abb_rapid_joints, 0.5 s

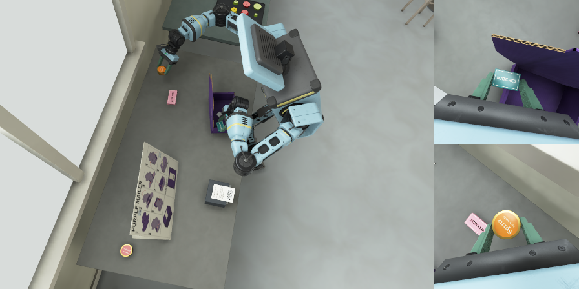R joints 110 58 -84 88 87 -53 -2, 651 -331 134, 49 30 -82, 52 -85 0, 57. L joints 115 31 -89 137 67 -98 103, 387 96 135, 36 2 -93, -1 -100 -3, 55. Torso joints 390. Base. Camera 678 728 1464, -17 -36 -92, -97 22 9
T_ROB_R: MoveAbsJ [109.6,58.1,-84.0,87.8,86.8,-53.5,-2.4], vmax, fine, tool0;
T_ROB_R: g_MoveTo 56.5;
T_ROB_L: MoveAbsJ [114.7,30.6,-89.2,136.7,67.4,-98.1,103.4], vmax, fine, tool0;
T_ROB_L: g_MoveTo 55.0;
Set_torso [389.9];
Set_base [0.0,0.0,0.0];

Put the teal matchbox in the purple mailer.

T_ROB_R: MoveAbsJ [109.6,58.1,-84.0,87.8,86.9,-53.4,-2.5], vmax, fine, tool0;
T_ROB_R: g_MoveTo 51.9;
T_ROB_L: MoveAbsJ [112.9,16.3,-90.4,129.7,65.3,-97.4,103.4], vmax, fine, tool0;
T_ROB_L: g_MoveTo 52.2;
Set_base [0.1,0.0,0.0];
